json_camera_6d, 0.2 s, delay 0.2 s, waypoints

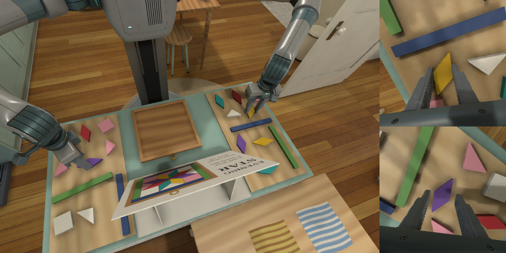R -387 125 655, -5 50 86, -69 -64 33, 51. L 290 -74 849, -5 50 86, -99 8 -10, 36. Base. Camera 701, 5 -50 -86
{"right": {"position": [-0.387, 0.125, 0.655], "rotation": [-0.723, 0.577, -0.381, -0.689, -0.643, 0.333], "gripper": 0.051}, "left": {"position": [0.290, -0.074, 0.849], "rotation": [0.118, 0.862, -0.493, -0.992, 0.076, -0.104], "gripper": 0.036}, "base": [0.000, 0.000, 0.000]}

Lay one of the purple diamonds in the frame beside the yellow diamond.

{"right": {"position": [-0.387, 0.125, 0.654], "rotation": [-0.715, 0.582, -0.386, -0.697, -0.637, 0.330], "gripper": 0.051}, "left": {"position": [0.273, -0.095, 0.813], "rotation": [0.117, 0.861, -0.495, -0.992, 0.076, -0.103], "gripper": 0.026}, "base": [0.000, 0.000, 0.001]}
